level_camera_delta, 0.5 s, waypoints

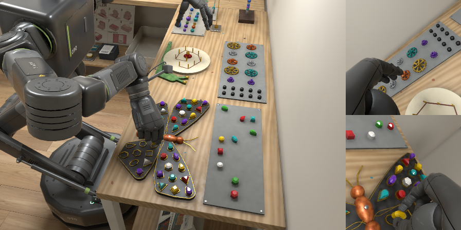R -53 643 567, 1 100 0, 44 -1 -90, 1, tips 15 36 124, 16 60 125, 7 44 66, -10 41 59, -21 41 54. L 75 506 1013, 0 100 0, -98 0 20, 96, tips 15 12 123, 21 -106 124, 4 -106 125, -13 -107 122, -28 -104 102. Base. Camera 1467, 0 69 72, 100 0 0

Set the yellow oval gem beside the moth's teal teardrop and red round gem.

R499510501501504501499t501507498i501493498m500500501r501500501l500500500 L500500500 B500500500
